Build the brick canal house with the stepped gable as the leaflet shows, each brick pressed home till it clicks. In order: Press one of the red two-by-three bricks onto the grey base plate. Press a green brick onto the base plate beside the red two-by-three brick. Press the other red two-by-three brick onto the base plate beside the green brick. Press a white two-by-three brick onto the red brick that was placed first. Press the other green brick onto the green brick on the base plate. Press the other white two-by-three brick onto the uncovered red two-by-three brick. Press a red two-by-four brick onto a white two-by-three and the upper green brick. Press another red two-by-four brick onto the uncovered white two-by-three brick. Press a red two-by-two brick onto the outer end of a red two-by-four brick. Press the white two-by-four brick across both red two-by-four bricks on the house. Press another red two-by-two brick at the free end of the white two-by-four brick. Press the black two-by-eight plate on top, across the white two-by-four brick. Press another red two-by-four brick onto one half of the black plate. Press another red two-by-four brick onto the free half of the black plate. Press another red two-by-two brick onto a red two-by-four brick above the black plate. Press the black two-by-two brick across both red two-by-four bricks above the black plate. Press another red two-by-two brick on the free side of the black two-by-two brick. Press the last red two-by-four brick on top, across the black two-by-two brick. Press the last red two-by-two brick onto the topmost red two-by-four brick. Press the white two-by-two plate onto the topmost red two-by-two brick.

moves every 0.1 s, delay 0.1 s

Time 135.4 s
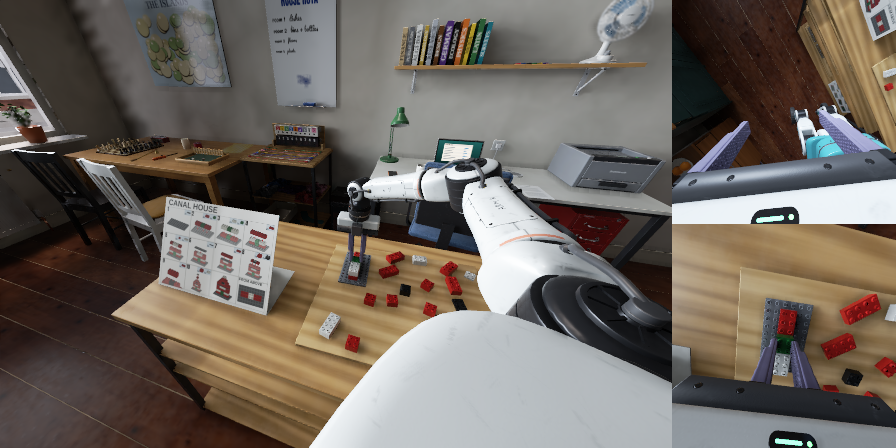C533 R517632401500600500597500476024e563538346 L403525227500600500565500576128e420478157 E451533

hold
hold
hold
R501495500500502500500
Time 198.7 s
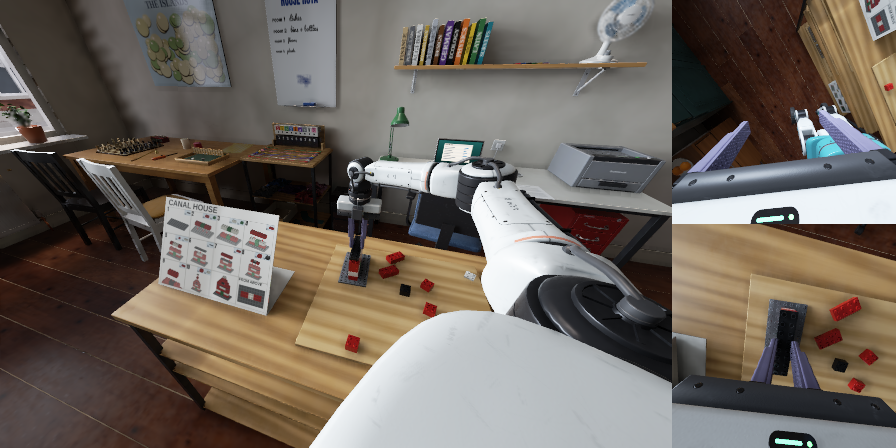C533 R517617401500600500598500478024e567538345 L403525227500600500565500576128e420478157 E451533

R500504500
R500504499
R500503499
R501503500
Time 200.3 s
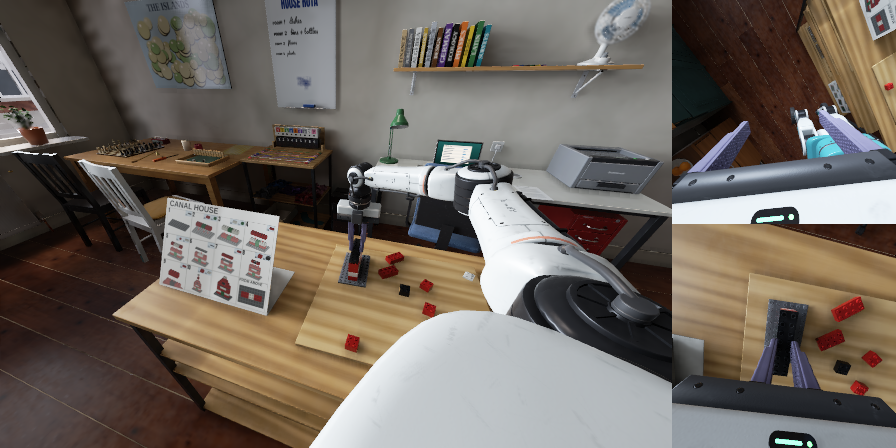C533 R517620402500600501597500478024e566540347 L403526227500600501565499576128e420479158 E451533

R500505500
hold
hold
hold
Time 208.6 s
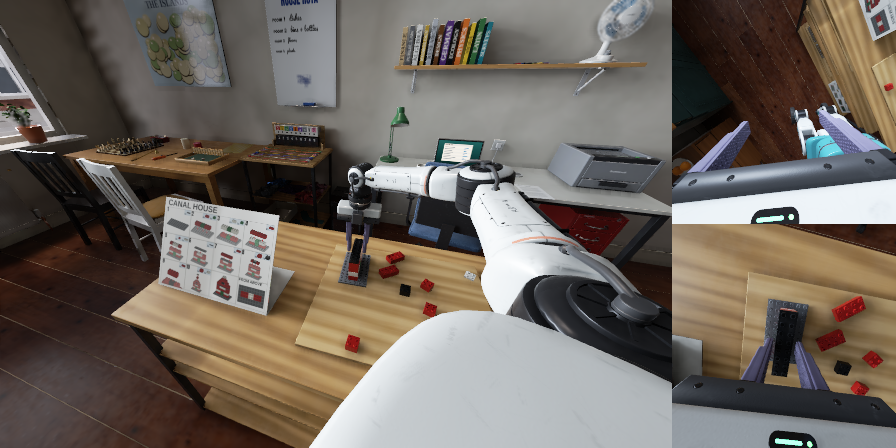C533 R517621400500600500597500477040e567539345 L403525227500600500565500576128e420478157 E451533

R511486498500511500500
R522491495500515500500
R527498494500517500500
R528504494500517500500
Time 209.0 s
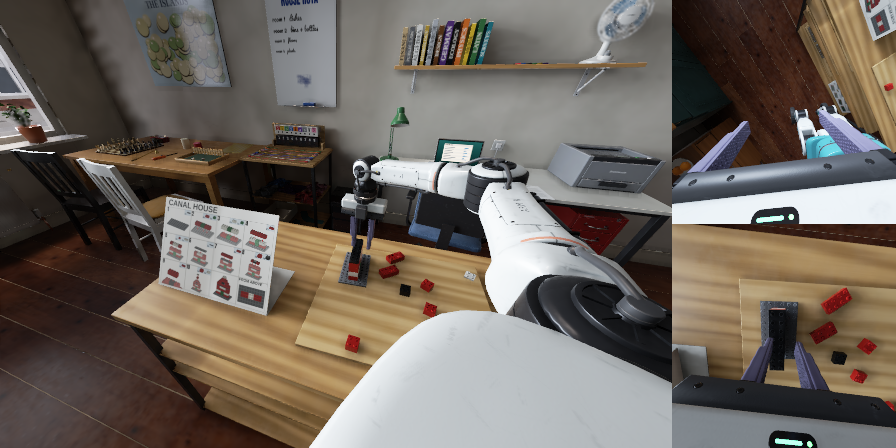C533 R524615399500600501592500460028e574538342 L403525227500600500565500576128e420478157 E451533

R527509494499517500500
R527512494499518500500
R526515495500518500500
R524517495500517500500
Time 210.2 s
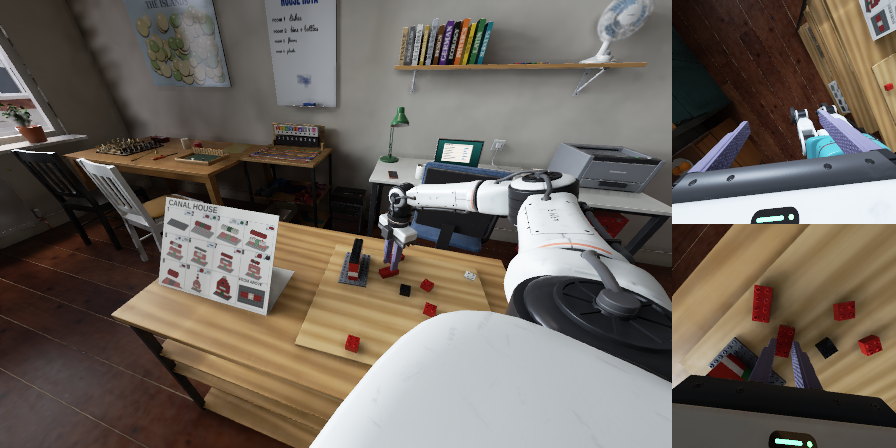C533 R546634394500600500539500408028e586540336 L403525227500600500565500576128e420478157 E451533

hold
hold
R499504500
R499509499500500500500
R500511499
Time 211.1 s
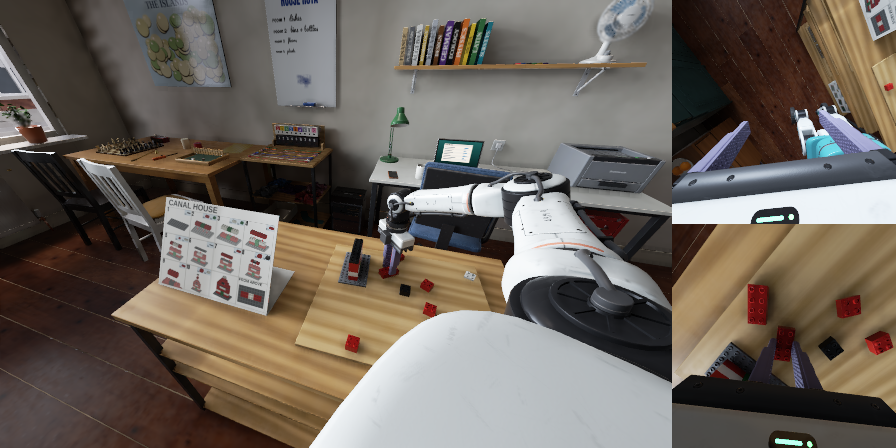C533 R546638394500600500536500407028e585541337 L403526227500600500565500576128e420478157 E451533

hold
hold
hold
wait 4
R500494500500497500500
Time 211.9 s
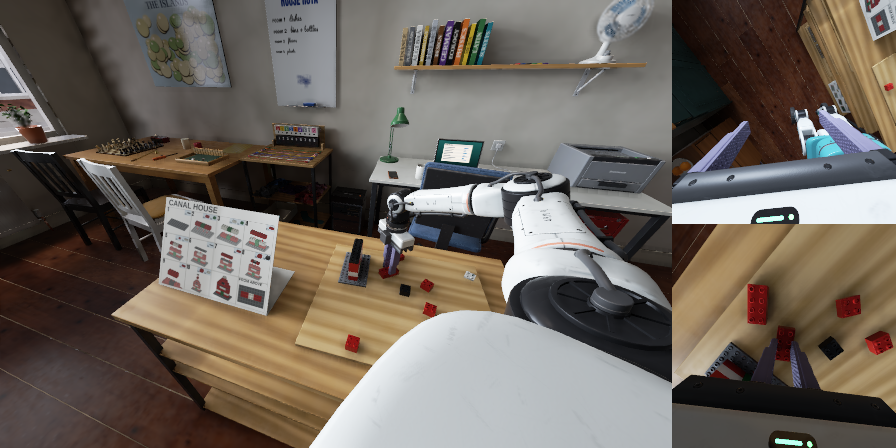C533 R546638394500600500536500407024e585541337 L403526227500600500565500576128e420478157 E451533

R499486500500494500500
R496477500500489500500
R491472499500484500500
R487472499500483500500
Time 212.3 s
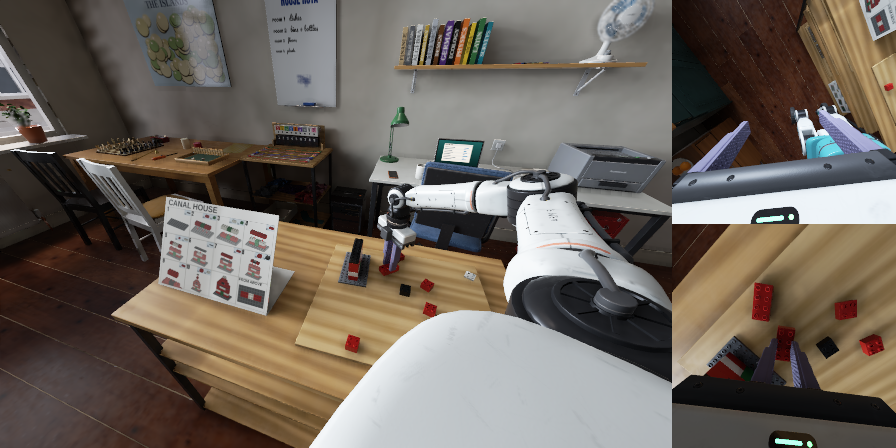C533 R545633394500600500545500411024e586540336 L403525227500600500565500576128e420478157 E451533

R484474499500483500500
R482476500500483499500
R480477499499482499500
R478478499499482500500
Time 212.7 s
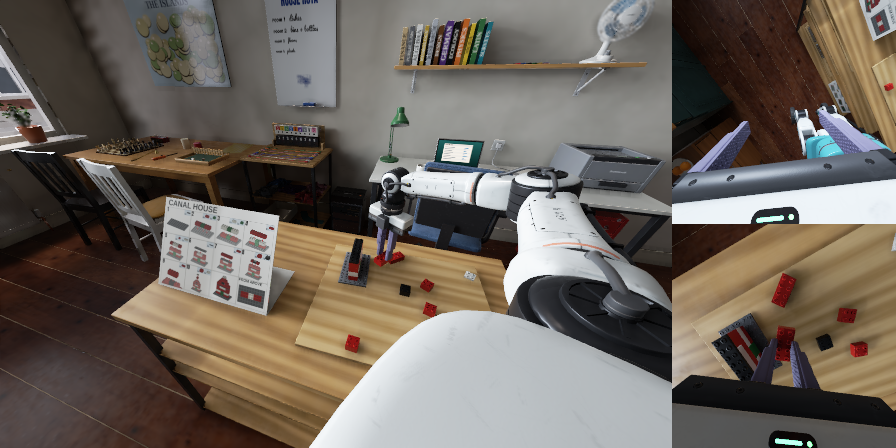C533 R538620394500600500569500428024e584539337 L403525227500600500565500576128e420478157 E451533

R477479499500483500500
R476481499500483500500e488494507 Le500500500
R475483499500483500500
R473484499500483500500
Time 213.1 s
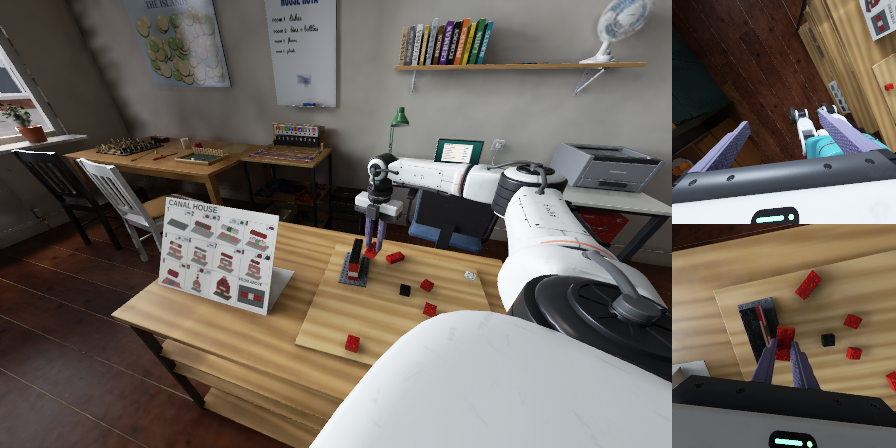C533 R527611393500600500586500449024e579537340 L403526227500600500565500576128e420478157 E451533

R474488498500483500500
R478496499500483501500
R483505499500484501500
R491514500500490500500
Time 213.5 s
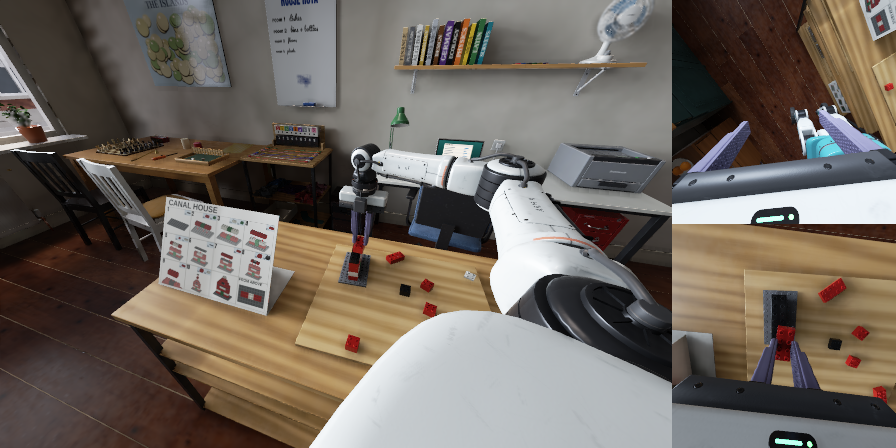C533 R518607393500600500595500470024e574537342 L403526227500600500565500576128e420478157 E451533

R497517500
R500512500
hold
hold
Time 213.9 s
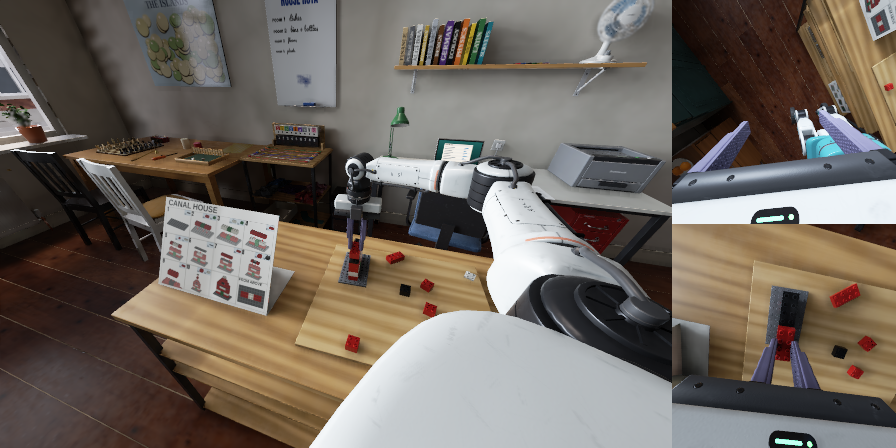C533 R515612393500600500598500478024e572538343 L403526227500600500565500576128e420478157 E451533

hold
R500501500
R500503499
R500504499
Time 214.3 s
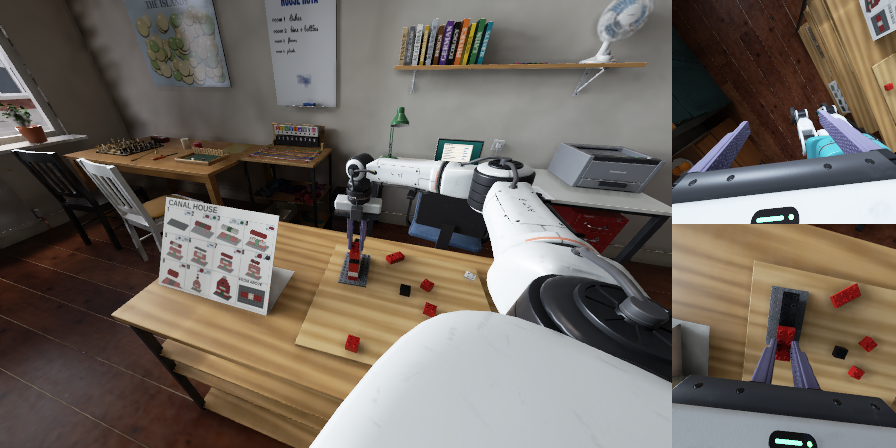C533 R515613392500600500598500478024e572538343 L403526227500600500565500576128e420478157 E451533

R500503499
R500503500
R500503500
R499504500
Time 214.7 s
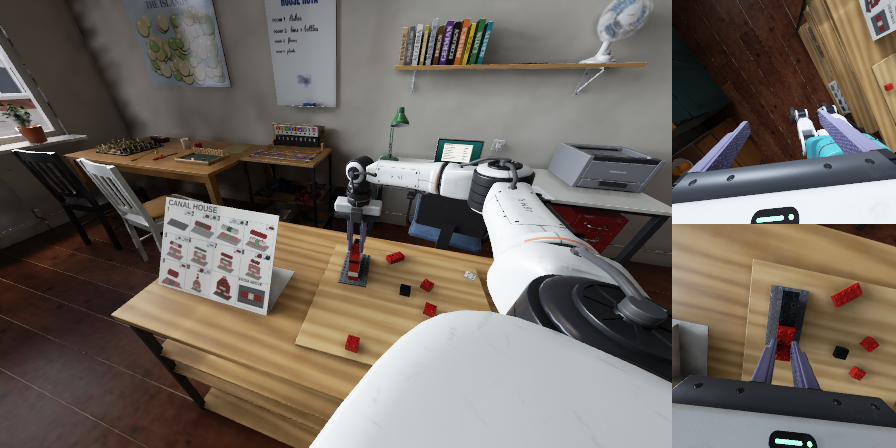C533 R516614392500600500598500478024e572538343 L403526227500600500565500576128e420478157 E451533

R499504500
R500507500
R500511500
R500514500
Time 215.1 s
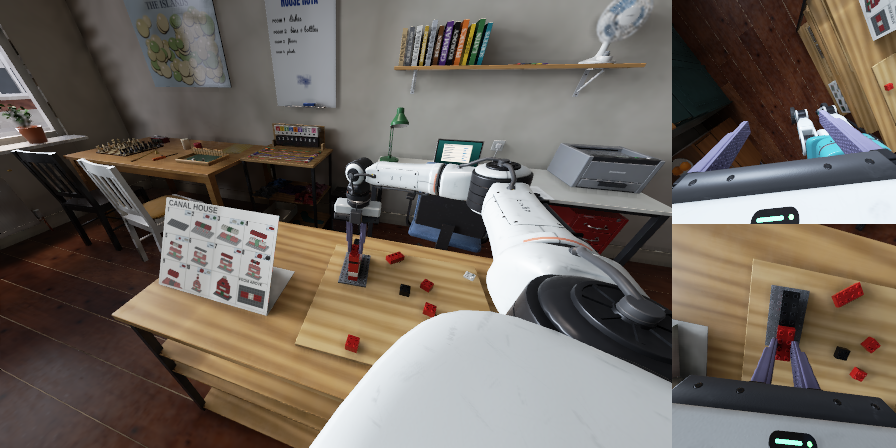C533 R515615393500600501598500478024e572538344 L403526227500600501565499576128e420478157 E451533

R500518500
hold
hold
R500509500
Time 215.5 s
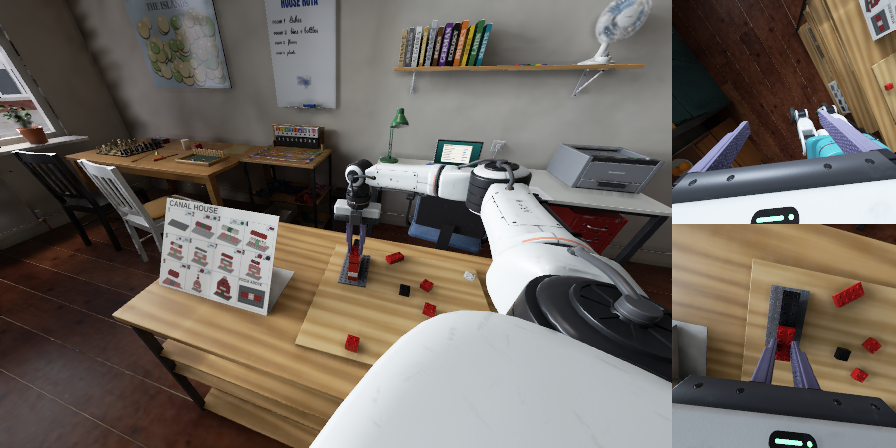C533 R515616393500600501598500478024e571539344 L403526227500600501565499576128e420478158 E451533

R500504500
R500502500
hold
hold
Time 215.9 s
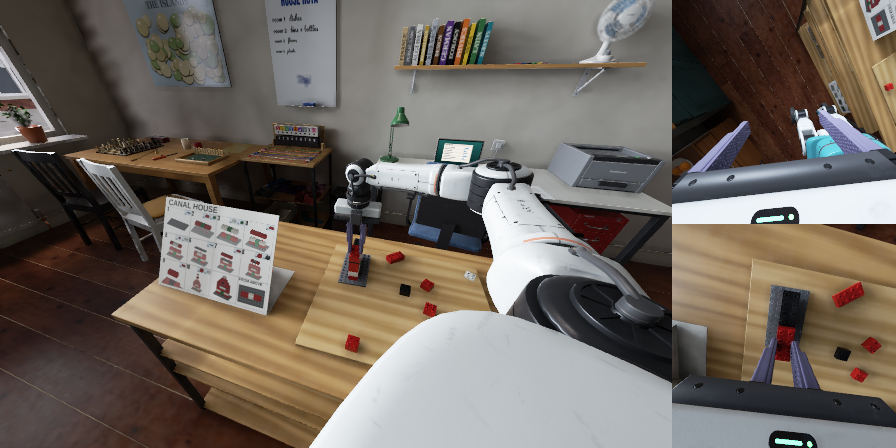C533 R515616393500600501598500478024e572539343 L403525227500600500565500576128e420478157 E451533

R500502500499500500516
hold
hold
hold
hold
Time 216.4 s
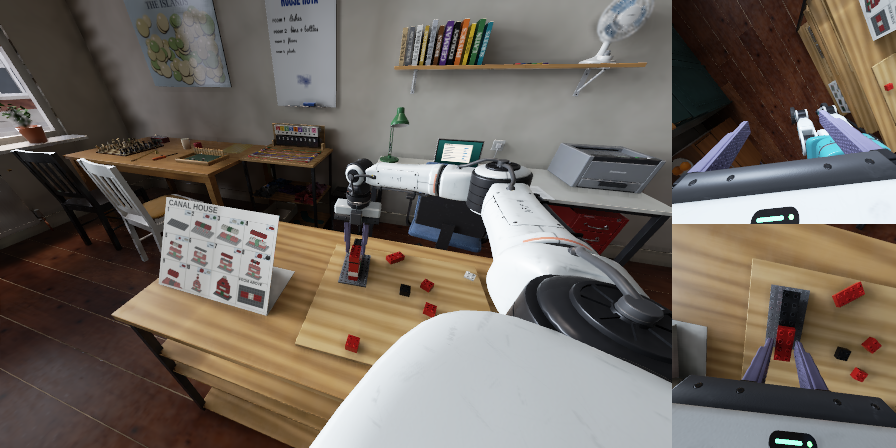C533 R515616392500600500598500478040e572539343 L403525227500600500565500576128e420478157 E451533

hold
R501493500500502500500
R504482502500507500500
R514479507500512500488
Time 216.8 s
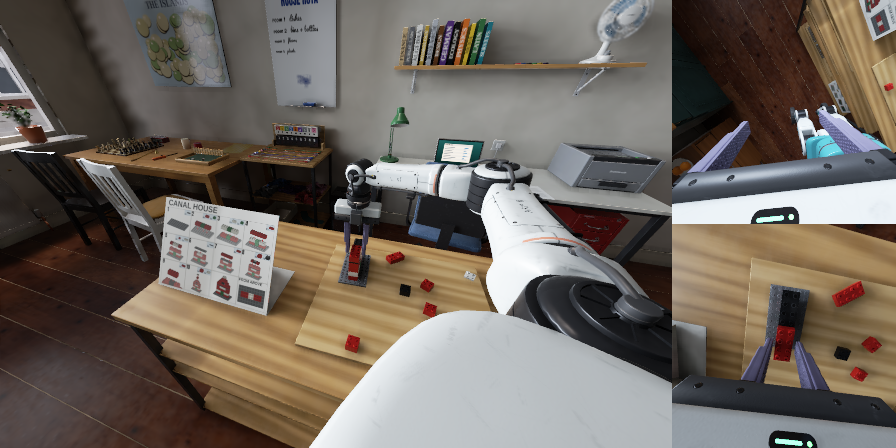C533 R516615392500600500597500477040e572538343 L403525227500600500565500576128e420478157 E451533

R530487515500516500500
R540499520500518500500
R543509522500518500500
R542516521501518500500
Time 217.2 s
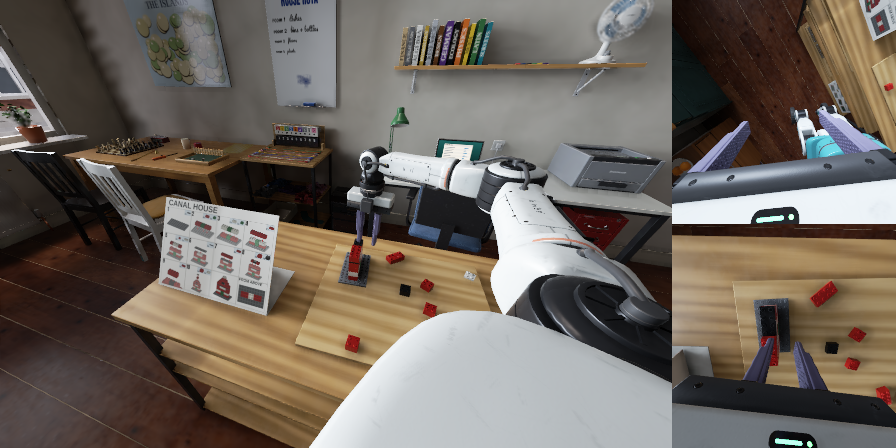C533 R527610398500600500590500456028e576538342 L403526227500600500565500576128e420478157 E451533

R540521520501518499500
R539525520500518499500
R536528519500518500500
R531530516501518500500
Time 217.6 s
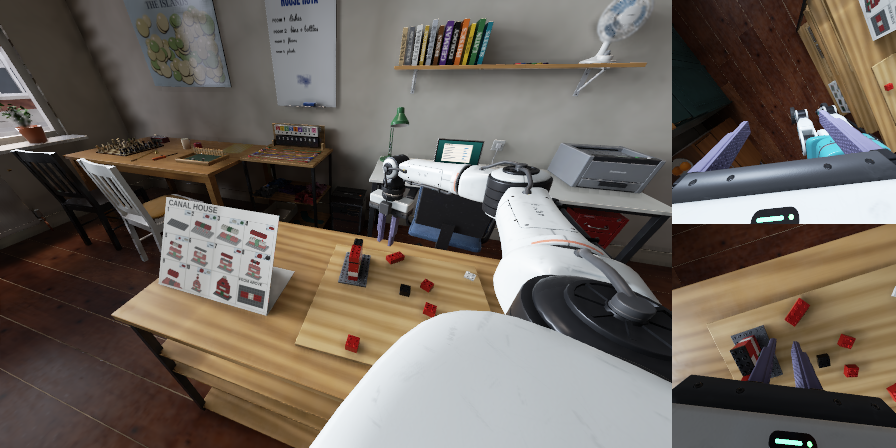C533 R545618407500600499574500433028e577540341 L403525227500600501565500576128e420478157 E451533

R524530513501518499500e489506505
R516526509501518499500e489505504
R507519505501518500500
R503512501500514500500
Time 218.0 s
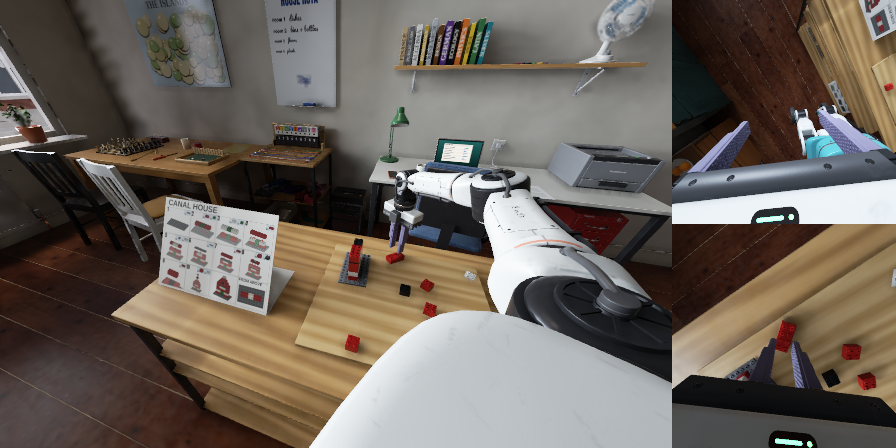C533 R556632413500600500550500413028e572543343 L403525227500600500565500576128e420478157 E451533

R500505501
hold
hold
hold
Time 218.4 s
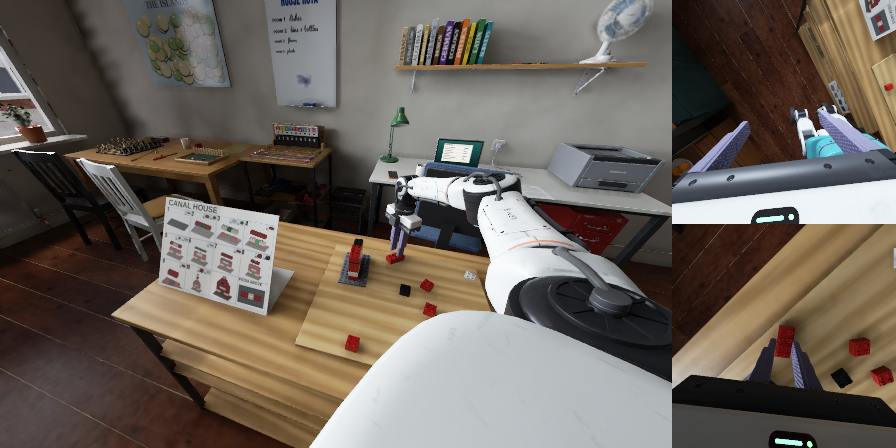C533 R556634413500600500542500409028e571544343 L403526227500600500565500576128e420478157 E451533

R500504499500501500500
R500508498
R500510499
R500510500
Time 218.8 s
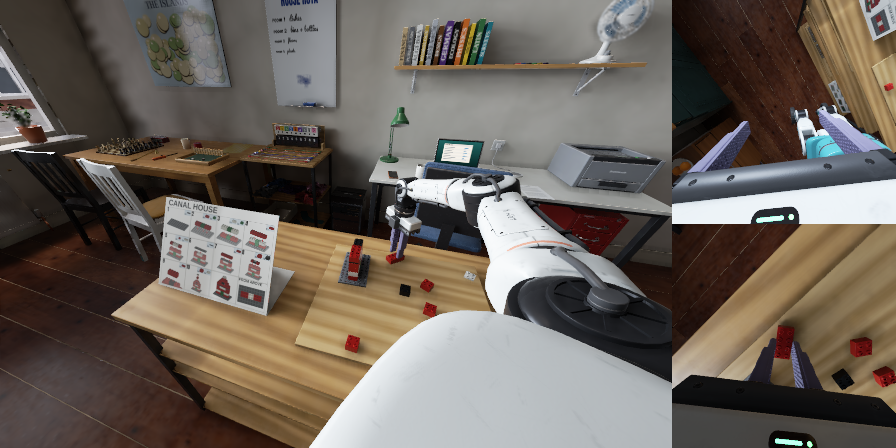C533 R556637413500600500541500409028e571545343 L403526227500600500565500576128e420478157 E451533

R500506500
hold
hold
R499501500500500500471
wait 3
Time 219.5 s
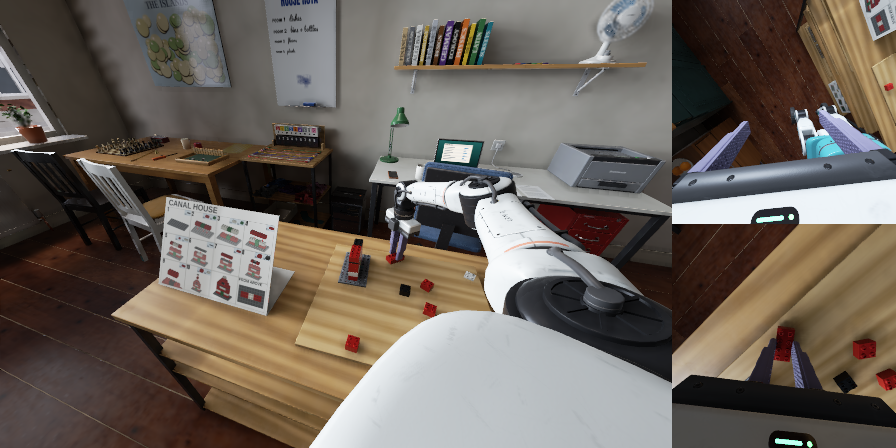C533 R556638413500600500541500409026e570546344 L403526227500600500565500576128e420478157 E451533

R500502500
hold
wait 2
R498491500500496500500
R496481500500491500500
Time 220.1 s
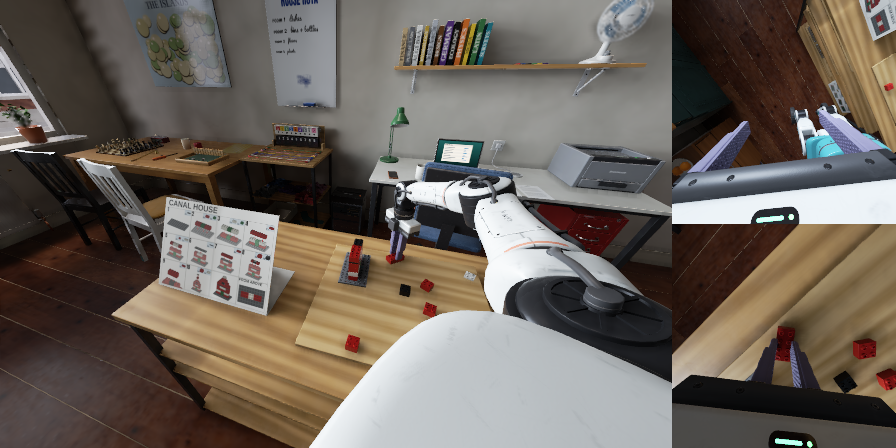C533 R556638413500600500541500409024e570546344 L403526227500600500565500576128e420478157 E451533

R489472499500486500500
R481468498500483500500
R476468497500482500500
R473469497500482500500
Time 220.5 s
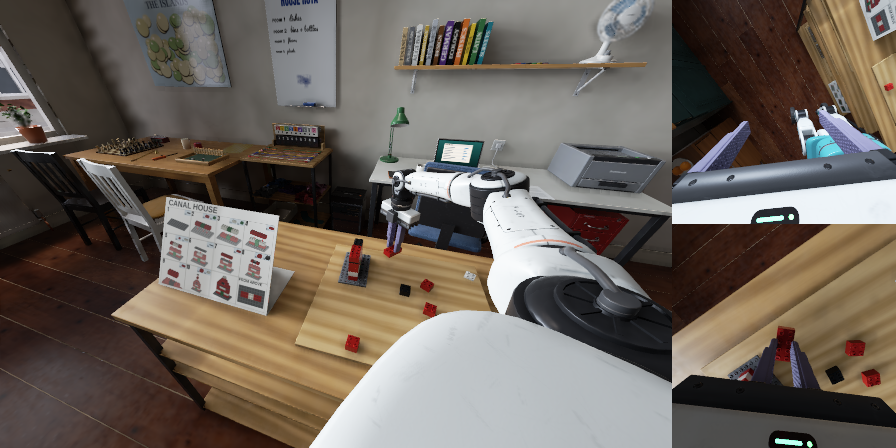C533 R550626412500600500561500420024e573541343 L403526227500600500565500576128e420478157 E451533

R472471497500481500500
R470473497499481500500
R469474496499482500500
R468476496500482500500
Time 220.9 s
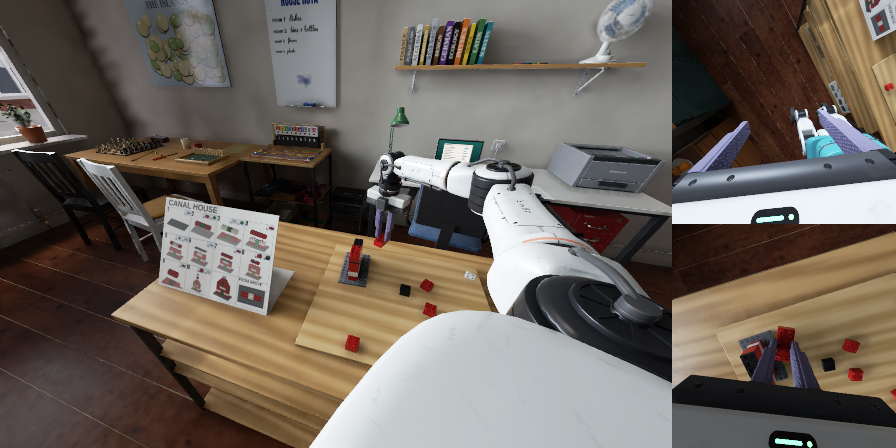C533 R537613411500600500581500441024e570538344 L403526227500600500565500576128e420478157 E451533

R466479497500481500500
R466485497500481500500
R472498497500482500500
R480511498500483500500
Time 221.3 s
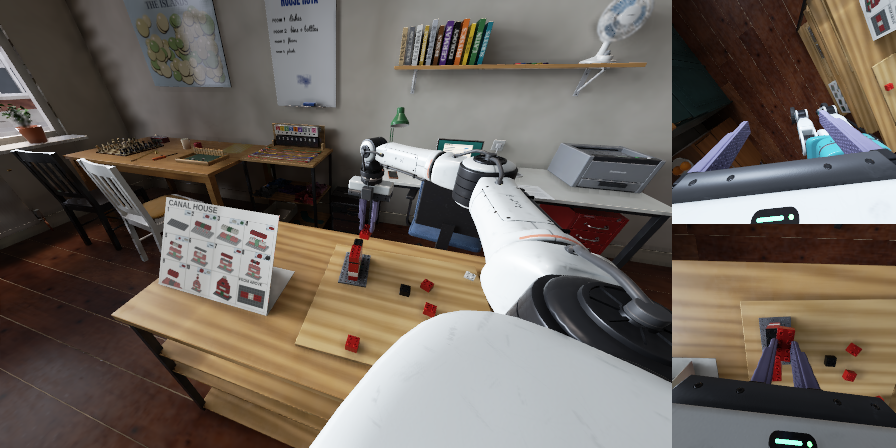C533 R524605410500600500593500463024e565536346 L403526227500600500565500576128e420478157 E451533

R490519499500489500500e492502501
R498519500
R500511500
hold
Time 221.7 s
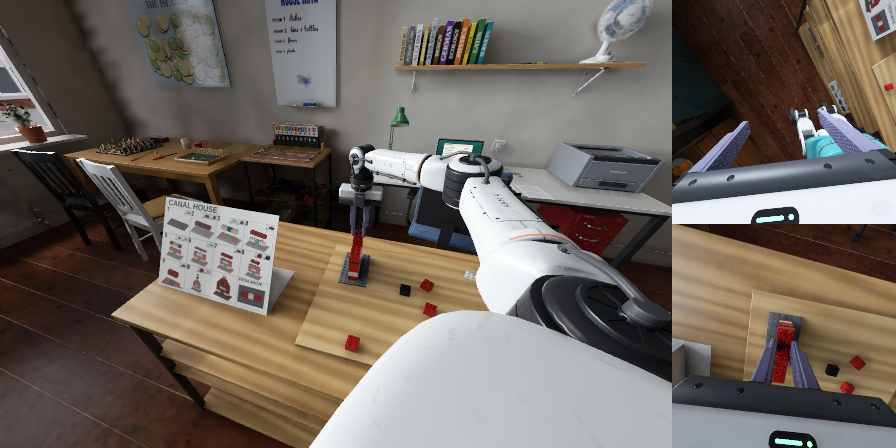C533 R519612409500600500598500479024e561537347 L403526227500600500565500576128e420478157 E451533

hold
hold
R500501499
R500503498
R499504498
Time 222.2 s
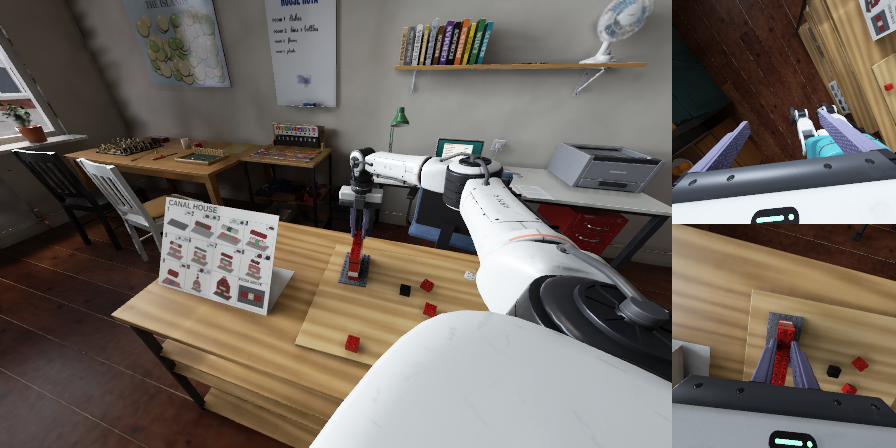C533 R519613408500600500598500478024e561538347 L403526227500600500565500576128e420478157 E451533

R499504498
R500503499
R501503499
R500503500
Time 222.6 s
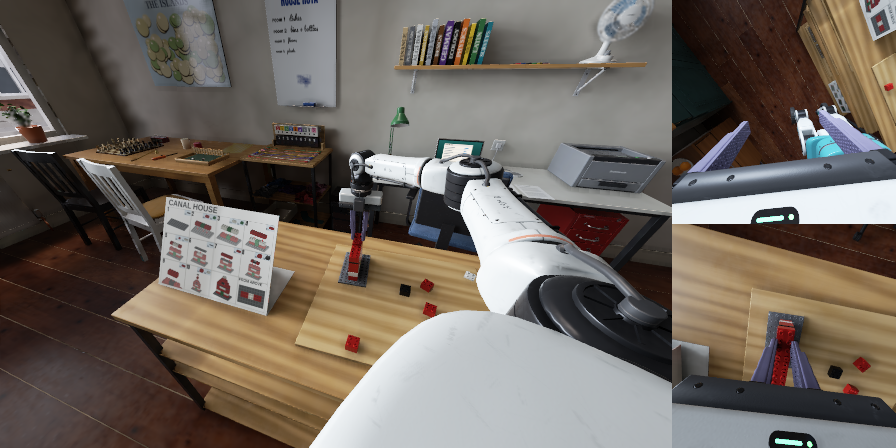C533 R519615408500600501598500478024e562538347 L403526227500600500565500576128e420478157 E451533

R500504500
R500507500
R500511500
R500515500
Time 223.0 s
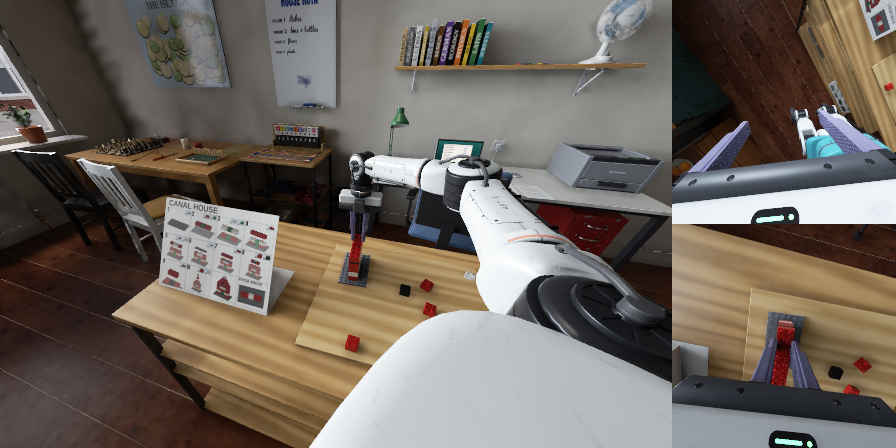C533 R519615409500600501598500478024e561539347 L403526227500600501565499576128e420478157 E451533

R500518500
R500516500
R500515500
R500509500
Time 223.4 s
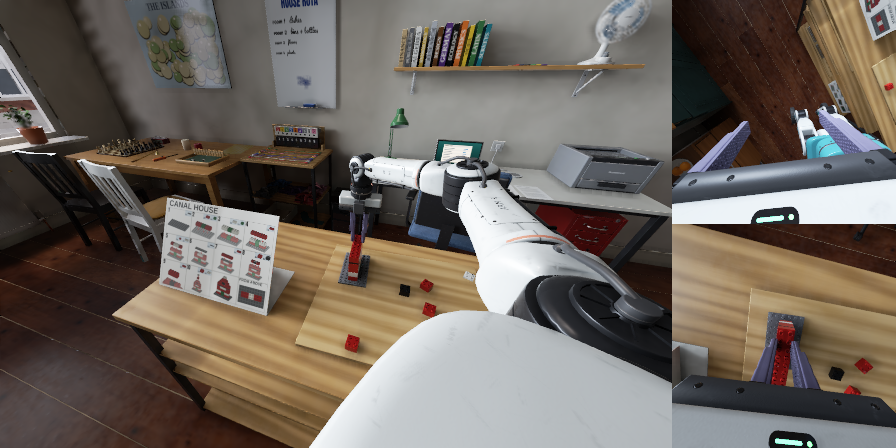C533 R519616409500600501598500478024e561539348 L403526227500600501565499576128e420478158 E451533

R500504500499500500500
R500502500
hold
hold
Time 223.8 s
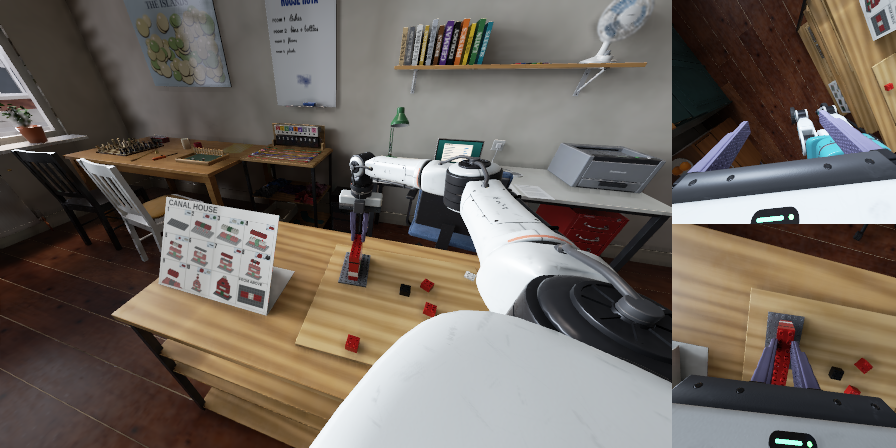C533 R519616408500600501598500478024e562539347 L403525227500600500565500576128e420478157 E451533

R500500500500500500500
hold
hold
hold
R500500500500500500516
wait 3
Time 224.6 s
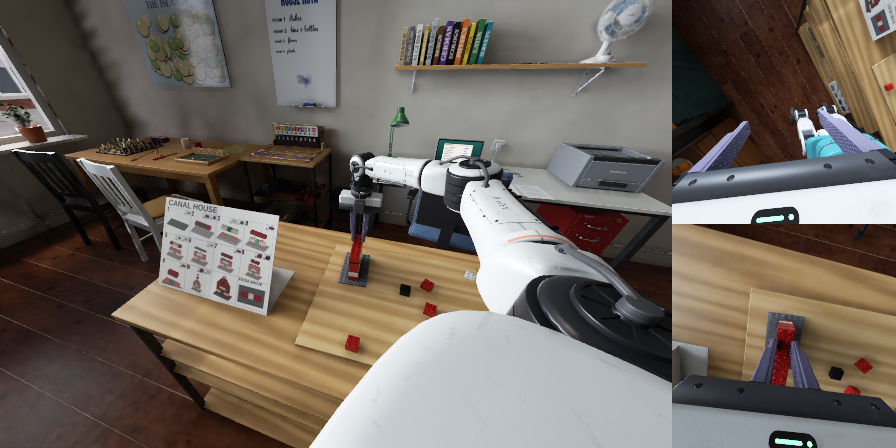C533 R519616408500600501598500478024e562539347 L403526227500600500565500576128e420478157 E451533

hold
hold
hold
R501490499500501500500
R503479496500502500488
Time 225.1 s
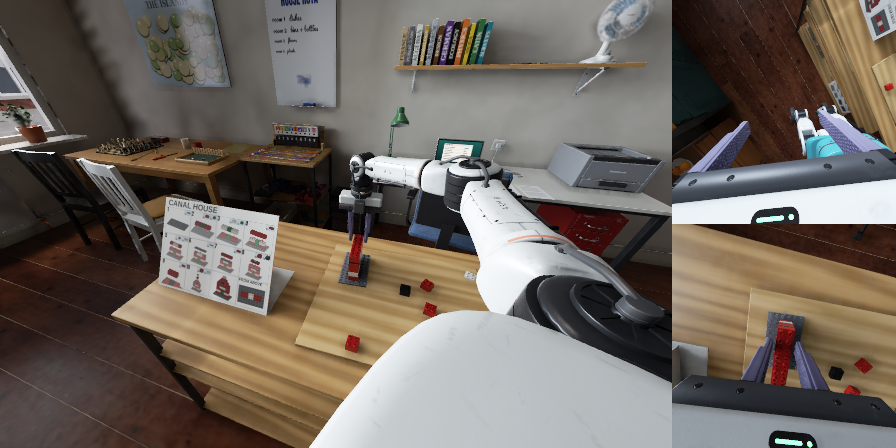C533 R519616408500600501598500478040e562539347 L403526227500600500565500576128e420478157 E451533

R513476486500504500500
R525481474499504500500
R533492466499504500500
R535504464500504500500
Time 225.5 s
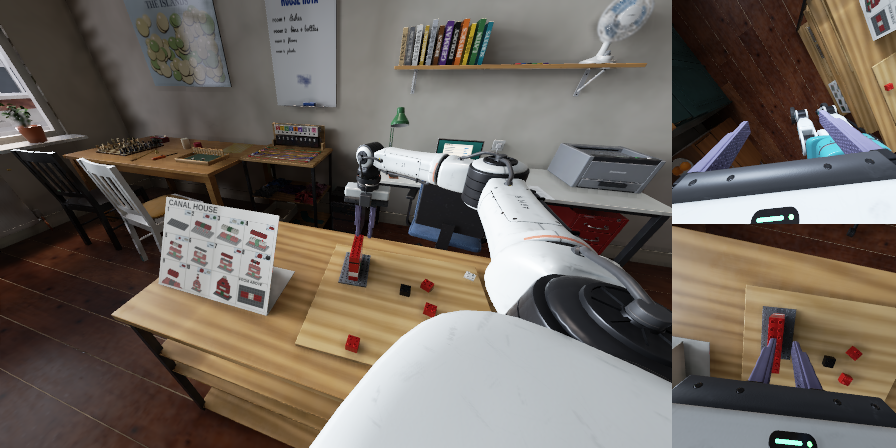C533 R525607402500600500596500473028e572536343 L403526227500600500565500576128e420478157 E451533

R535512463499505500500
R535516464499505500500
R534519465499504500500
R533521465499504500500e532506468
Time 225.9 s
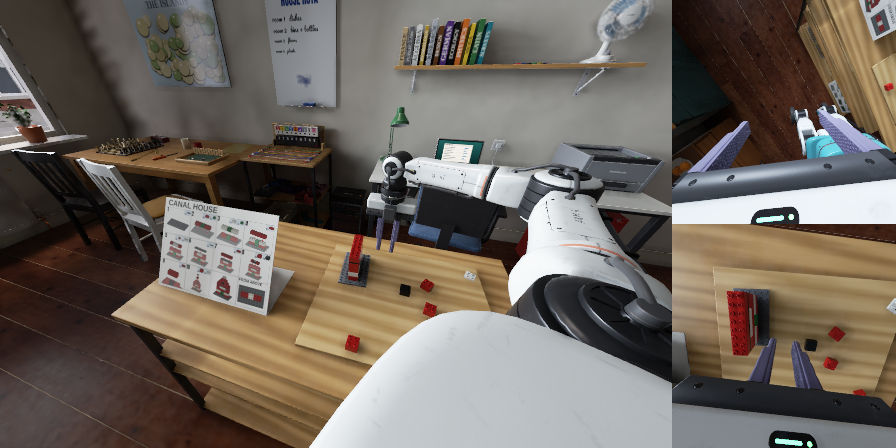C533 R540611386500600501594501467028e592539331 L403526227500600500565500576128e420478157 E451533

R533522465499505500500e529507468
R532523466499505500500
R532524467499504500500
R531525467499504500500
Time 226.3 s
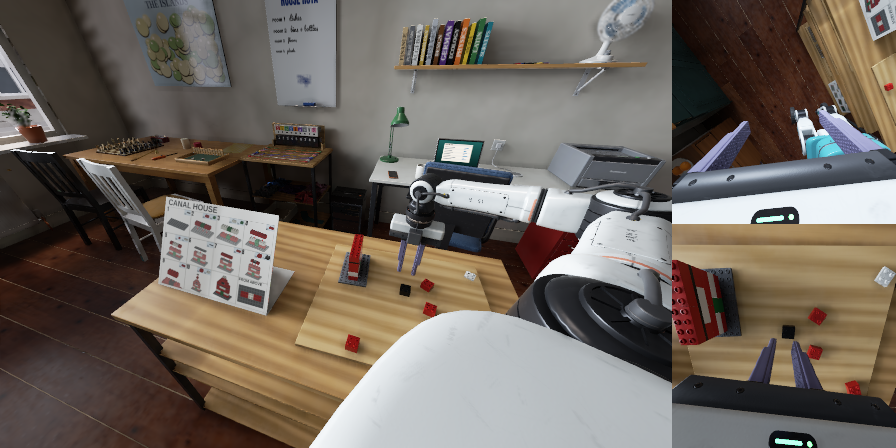C533 R554620371500600501592500460028e605541317 L403525227500600500565500576128e420478157 E451533

R528524471500504500500
R524522475500504500500e512502475
R518518482499505500500
R510513489500505500500
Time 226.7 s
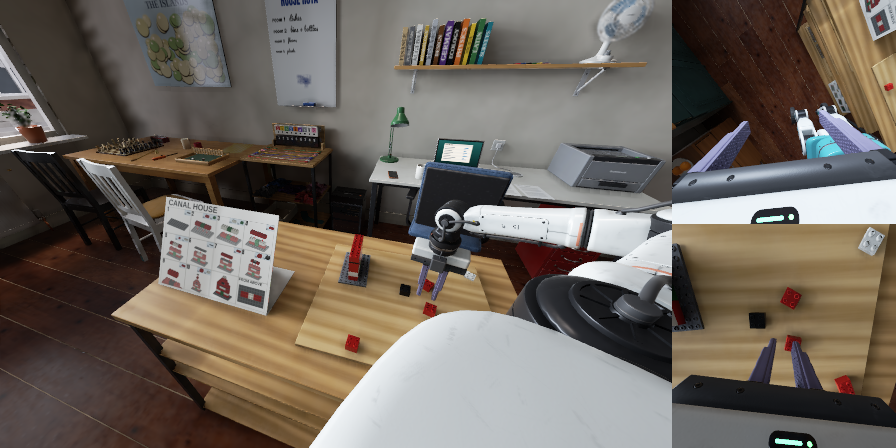C533 R567631359500600501589500455028e613540304 L403525227500600500565500576128e420478157 E451533

R505507495
hold
hold
R500504500499501500500
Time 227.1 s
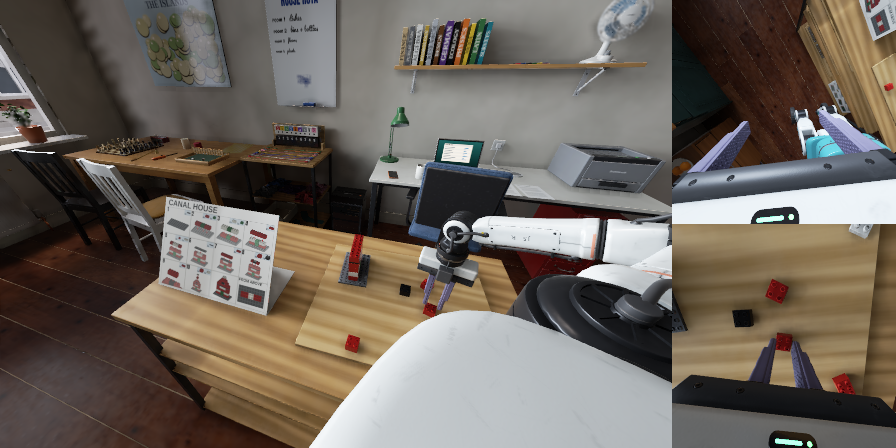C533 R569634355500600501587500451028e614540301 L403525227500600500565500576128e420478157 E451533

R499509500
R499511500
R500510500
hold
